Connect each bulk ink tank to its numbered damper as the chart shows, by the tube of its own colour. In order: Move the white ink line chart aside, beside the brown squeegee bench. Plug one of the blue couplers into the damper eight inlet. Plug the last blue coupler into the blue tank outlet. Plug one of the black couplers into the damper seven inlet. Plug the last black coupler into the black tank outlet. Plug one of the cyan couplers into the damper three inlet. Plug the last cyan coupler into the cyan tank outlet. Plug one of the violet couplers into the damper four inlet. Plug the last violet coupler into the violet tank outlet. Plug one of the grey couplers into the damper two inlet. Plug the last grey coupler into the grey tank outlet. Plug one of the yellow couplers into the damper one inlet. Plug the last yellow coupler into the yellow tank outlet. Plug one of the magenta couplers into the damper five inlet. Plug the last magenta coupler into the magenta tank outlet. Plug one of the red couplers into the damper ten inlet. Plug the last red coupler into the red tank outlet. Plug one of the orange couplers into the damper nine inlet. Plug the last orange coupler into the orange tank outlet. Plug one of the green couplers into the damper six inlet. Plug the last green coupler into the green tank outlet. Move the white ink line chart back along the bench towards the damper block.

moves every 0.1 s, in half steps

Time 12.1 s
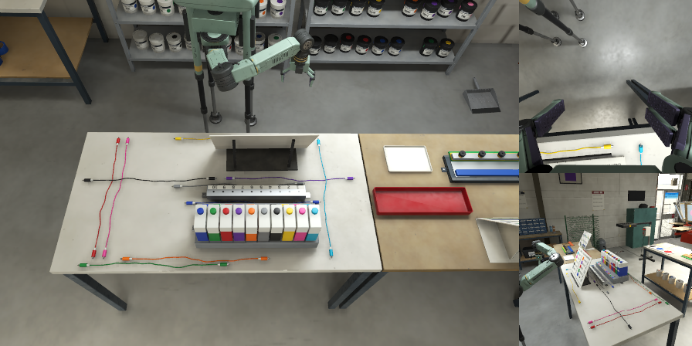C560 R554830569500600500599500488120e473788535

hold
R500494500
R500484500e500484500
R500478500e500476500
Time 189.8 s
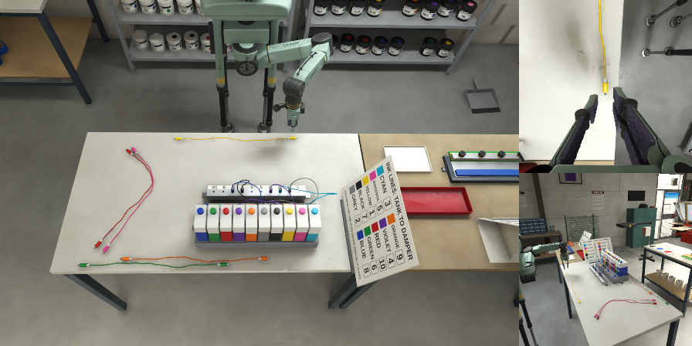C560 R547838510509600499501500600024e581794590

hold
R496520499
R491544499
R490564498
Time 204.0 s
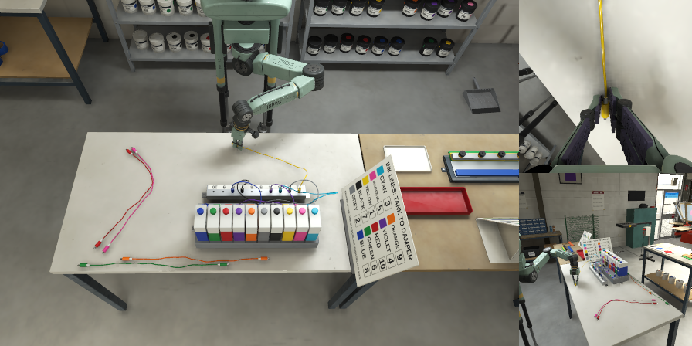C560 R486858499492600504457500409012e567798546

R500498500
R503482495498500499500
R506462487492504497500
R516434474482512495500e500466517
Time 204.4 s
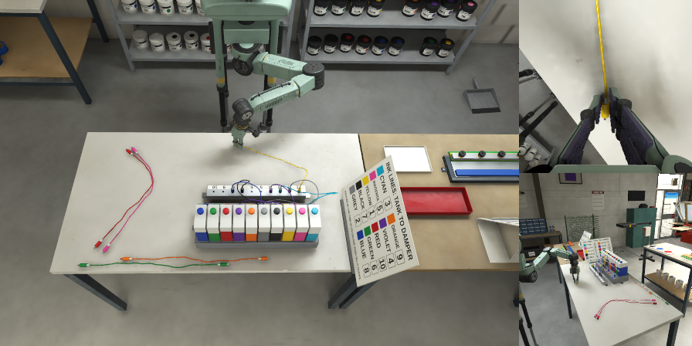C560 R487854498493600501457498410012e567797546

R527416458470518491500e502456528
R542414439460524487500e508464535
R554424423454530482500e514478536
R566436409450532477500e517488539
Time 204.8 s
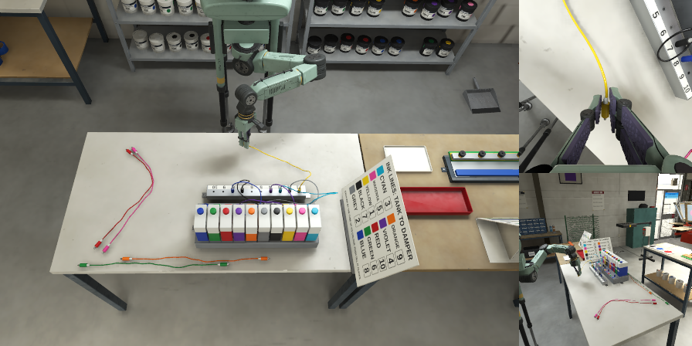C560 R496836486500597475440480422012e569789553

R569446404450530474500e518496537
R572452401451528473500e519506533
R573454400450526470500e518510530
R573460400452524467500e517514524
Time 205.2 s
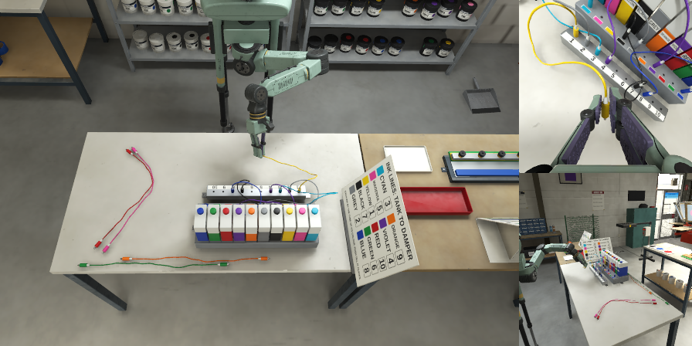C560 R511825464509580441421470447012e572790560

R569464397452524464500e513516516
R562476390451522461500
R556490388454518461500
R550506383454516461500
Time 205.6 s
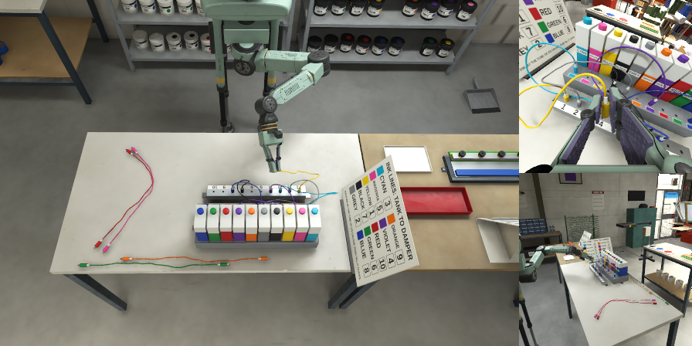C560 R525819441517553417407481469012e574795560

R540522384456512462500
R531542393462510466500
R521556410472506473500
R513554436484504484500
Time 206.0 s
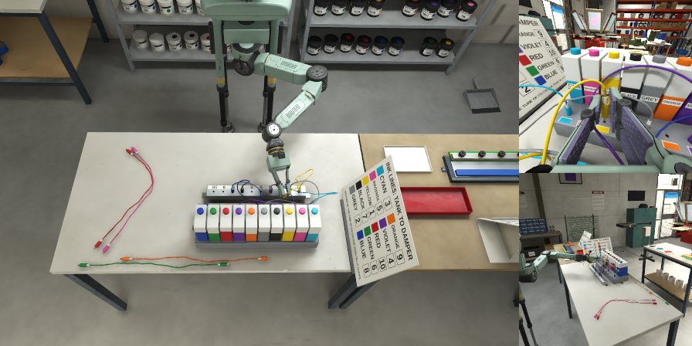C560 R533826418520524405402498479012e573810550

R505544462493502493500
R500524483
R499510494
hold
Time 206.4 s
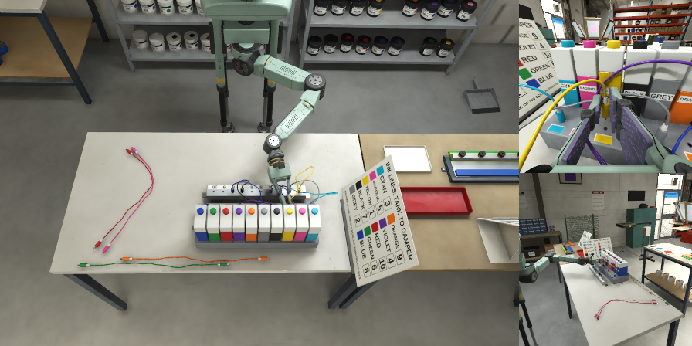C560 R534832413520520404402500479012e572815547

hold
hold
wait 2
R500514500
R497526500
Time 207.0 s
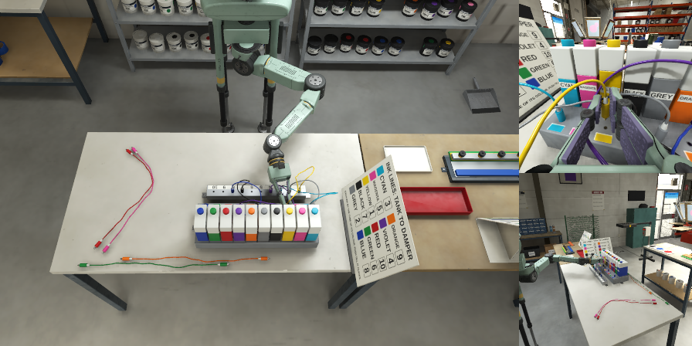C560 R534833413520521404402500479012e572816547

R498526499
R498518499
R500514500
R499518502
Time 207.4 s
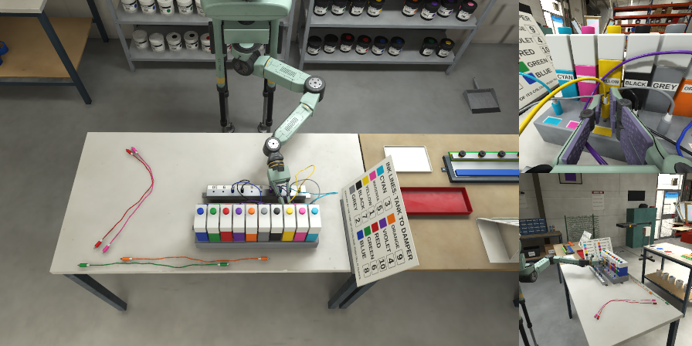C560 R534837413520521404402500479012e572819547

R498518506
R496522512502500501500
R496528512504500501500
R499534509509500501500
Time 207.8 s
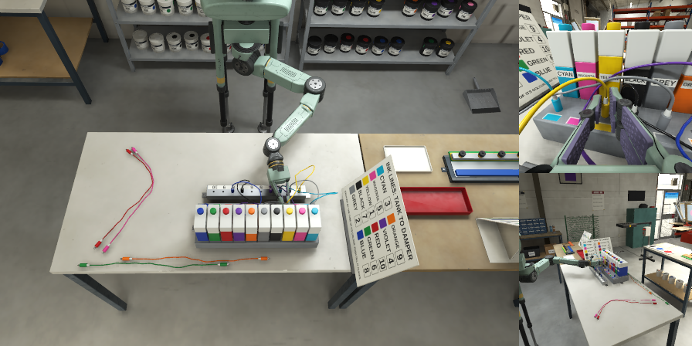C560 R533839414520519404402500480012e572821548

R500546500513498502500
R501556496515498503500
R501556496
R501548498
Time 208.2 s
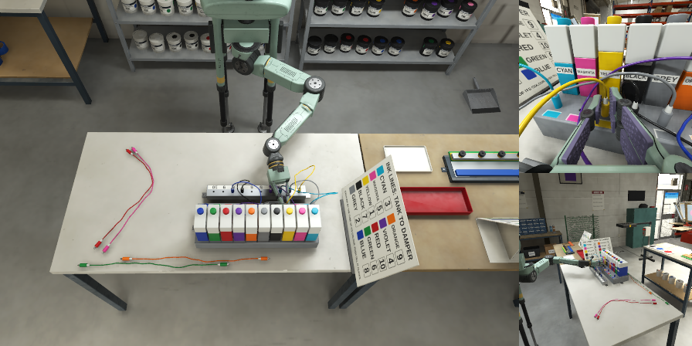C560 R534840414520522404402500480012e572821547

R500530500506500499500
R499512502503500500500
R499502502500498500500
R499496502
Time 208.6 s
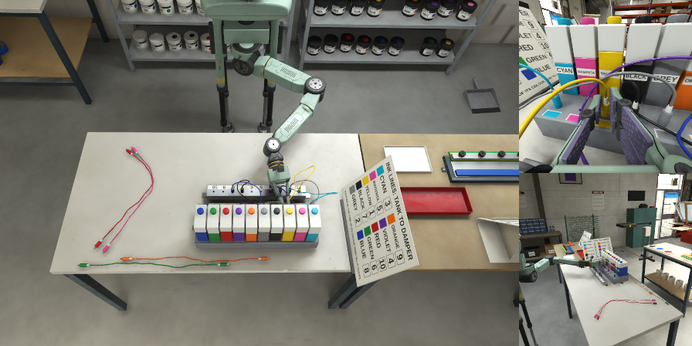C560 R534840414520521404402499480012e572821548

R499494502
R499494502498500499500
hold
hold
R500498500500500500500
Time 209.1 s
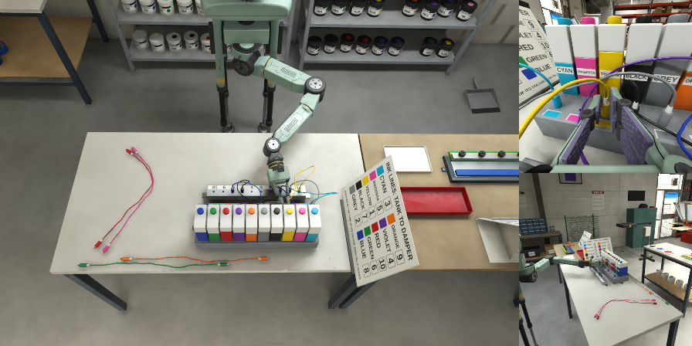C560 R534840414520522404402499480012e572820548

hold
hold
hold
R499500502498500499511
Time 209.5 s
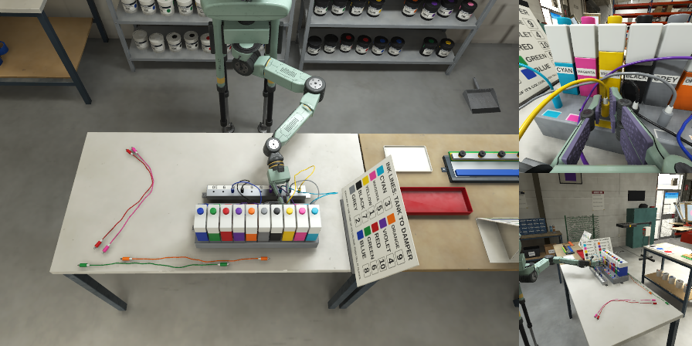C560 R534840414519522404402499480012e572820548

hold
R500500500
hold
R500500500
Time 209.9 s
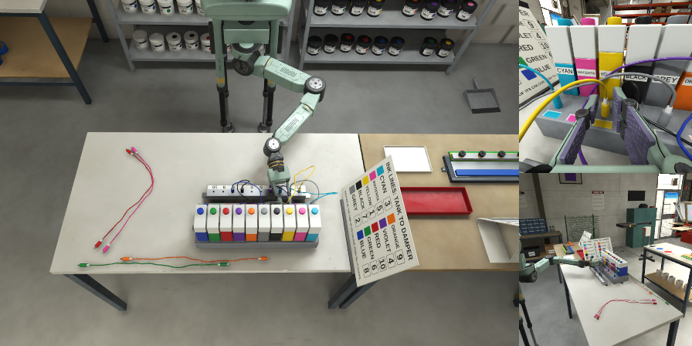C560 R534840414519522404402499480023e572820548

R495494514500498500500
R490486532502498504500
R477470557511494520500
R465458578520490538500
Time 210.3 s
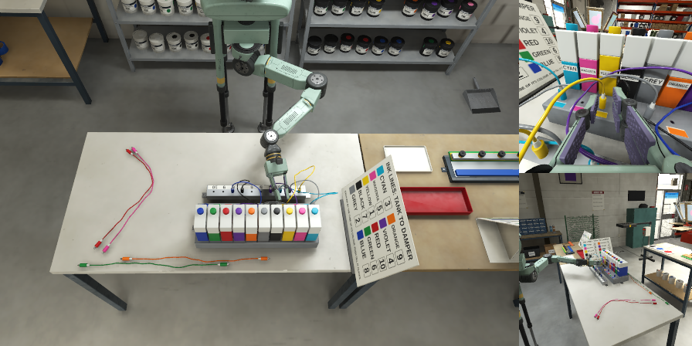C560 R530835424520528406403491477023e574817551

R451452588533484555500
R436448587542476566500
R417456574547468569500
R399468561551462567500e449454433
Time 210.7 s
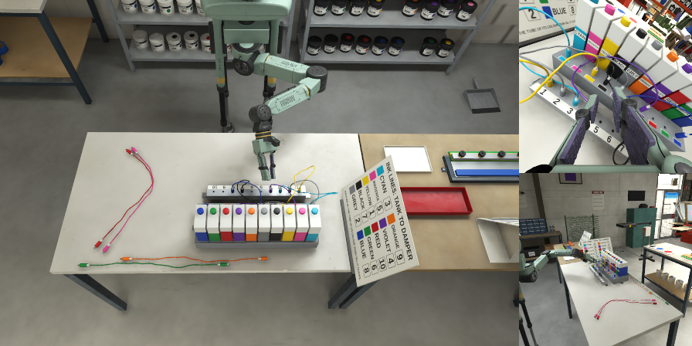C560 R515825441514563424423458451023e572806550

R385486542551456563500e427460410
R378500524553450557500e409472397
R373512511553444549500e392486393
R368518503554440545500e379492398
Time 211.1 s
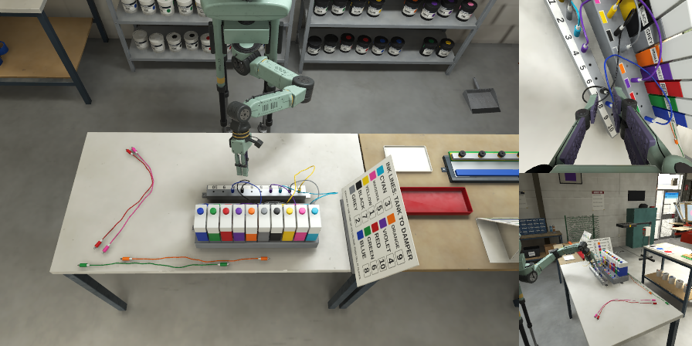C560 R489826446506591458468462413023e554800530

R369520499553438539500e371496409
R372520498549438532500e372498428
R375520498536438522500
R376520496524436514500
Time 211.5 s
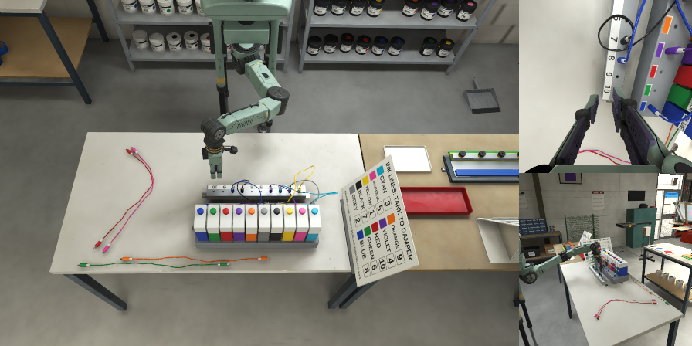C560 R461830445497599490518491402023e526800513

R374520495513434509500
R375520493504434508500e400498479
R374518495501432506500
R377518494499434504500
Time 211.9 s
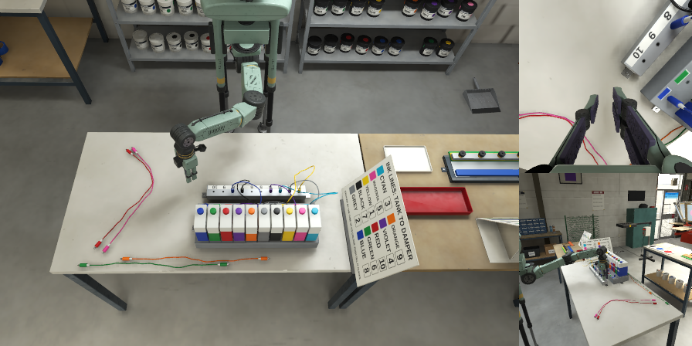C560 R434834444496600494563497423023e502800507

R380520494499440504500
R388518493499446504500
R414512494499462504500e410496513
R440508495498476503500
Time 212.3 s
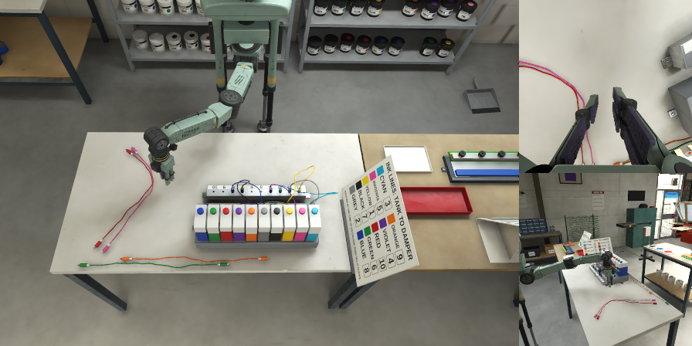C560 R412838443496600493586500449023e477801509

R472504495
R490502498
R501500498500500500500
hold
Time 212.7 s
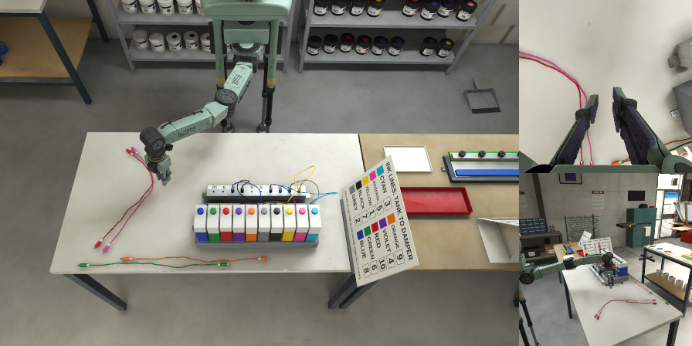C560 R410838443496600493587500451023e473801510

hold
hold
B503497500
B509492500
B518485500
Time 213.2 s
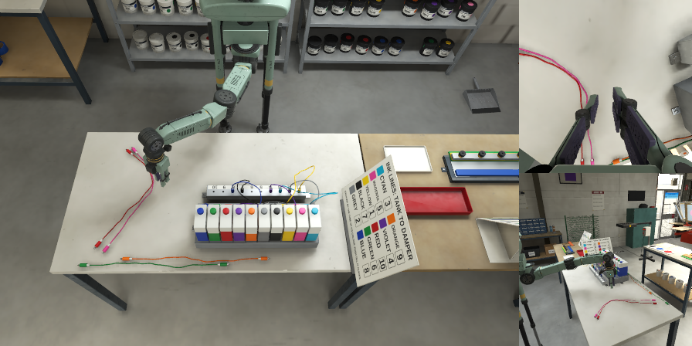C560 R408837441496600492587500451023e472801508

B526479501
B533473501
B538468501
B543464500
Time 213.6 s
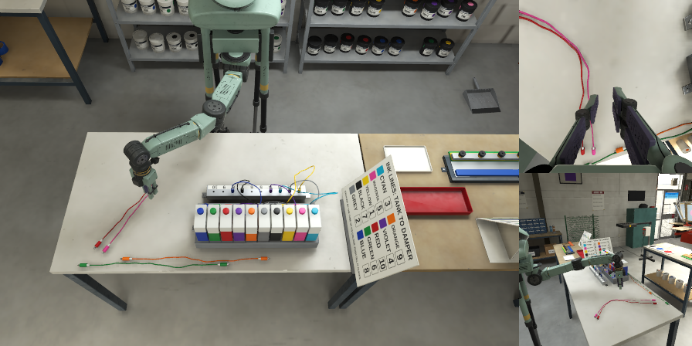C560 R396838425496600492587500451023e461801495

B545462501
B547461501
B548460501
B547460500
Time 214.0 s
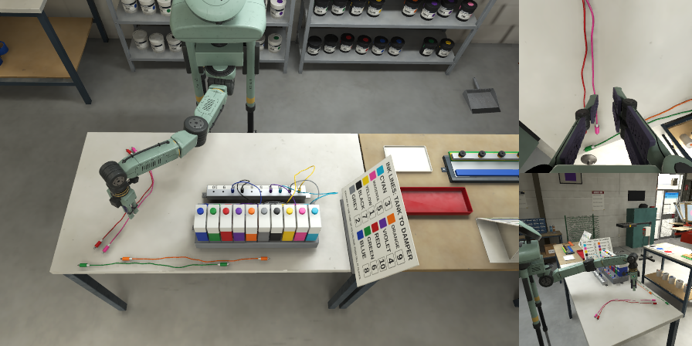C560 R380838404496600493587500452023e445801474

B544462501
B542465501
B538469501
B531474500
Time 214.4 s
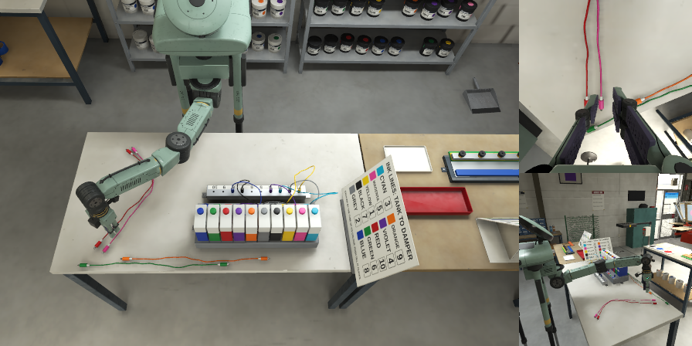C560 R366838386496600493588500452023e430801455

B524479500
B516486500
B509493500
hold
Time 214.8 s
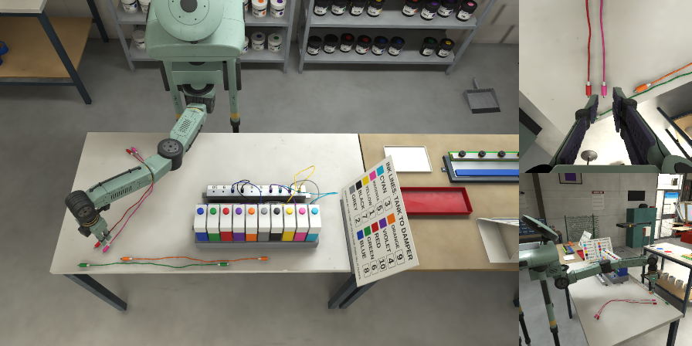C560 R360838380496600493588500452023e423801447

hold
hold
hold
hold
